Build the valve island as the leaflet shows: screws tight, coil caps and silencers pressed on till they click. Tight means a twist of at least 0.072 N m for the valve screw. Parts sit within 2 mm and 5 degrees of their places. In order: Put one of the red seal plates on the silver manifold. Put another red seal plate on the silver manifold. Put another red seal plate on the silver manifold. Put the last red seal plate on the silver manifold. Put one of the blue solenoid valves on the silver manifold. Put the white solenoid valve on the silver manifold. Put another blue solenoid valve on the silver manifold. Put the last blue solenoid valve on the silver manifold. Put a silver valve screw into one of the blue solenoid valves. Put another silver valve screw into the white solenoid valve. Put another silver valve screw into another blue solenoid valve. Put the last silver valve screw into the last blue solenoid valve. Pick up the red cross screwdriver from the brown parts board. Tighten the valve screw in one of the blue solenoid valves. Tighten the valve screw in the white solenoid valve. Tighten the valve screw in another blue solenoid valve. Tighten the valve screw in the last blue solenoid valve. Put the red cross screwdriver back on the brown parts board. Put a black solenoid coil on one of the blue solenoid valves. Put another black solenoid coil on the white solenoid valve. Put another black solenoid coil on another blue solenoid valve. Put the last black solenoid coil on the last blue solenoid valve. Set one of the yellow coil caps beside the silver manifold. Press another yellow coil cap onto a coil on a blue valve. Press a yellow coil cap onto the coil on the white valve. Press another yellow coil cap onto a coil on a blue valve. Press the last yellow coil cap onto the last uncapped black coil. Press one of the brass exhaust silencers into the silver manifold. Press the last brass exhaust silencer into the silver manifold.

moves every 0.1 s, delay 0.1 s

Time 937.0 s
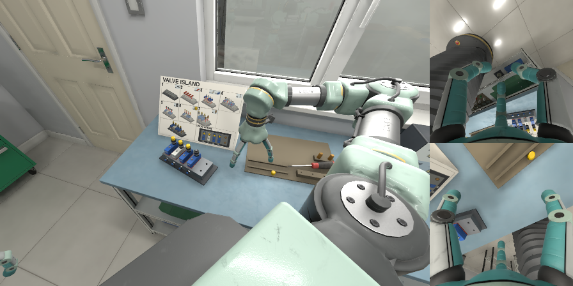C546 R531619351500600500517500402142t500419647i570540647m430540647e599555336 L386609257500600499407500536042t500528646i525486647m475485647e364556191 E462546

R531524500t500510499i491495499m509495499
R540531501t500506499i491495499m509495499
R544535501501501500500t500505500i490495500m510494500
R545535500t500505500i490494500m510494500
R544535500t500506500i489494500m511494500
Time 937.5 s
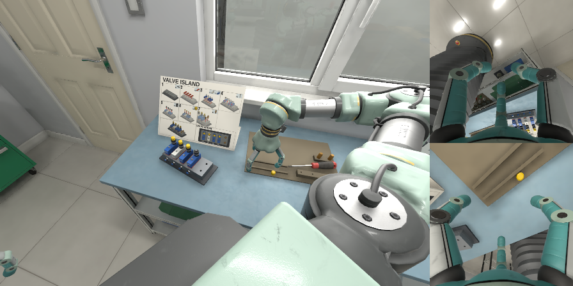C546 R544630352500600499517499401112t500434647i555532646m445532646e608555327 L386609257500600499407500536042t500528646i525486647m475485647e363556191 E462546

R542533500t500507500i490494500m510494500
R535527501t500508500i490494500m510494500
R525519500t500508500i490494496m510494496
R514509499t500509500i490494492m510494492
Rt500509500i489494488m511494488
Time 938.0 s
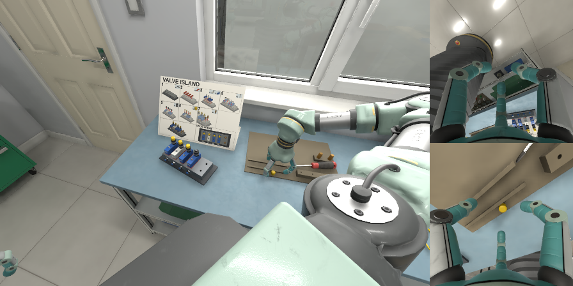C546 R562645353500600500516500401077t500446647i537521644m463521644e614554319 L386609257500600499407500536042t500528646i525486647m475485647e363556191 E462546

R501499499t500510498i490494490m511494490
Rt500512492i490494494m510494494
Rt500512489i492495498m508495498
Rt500512489
Rt500510493
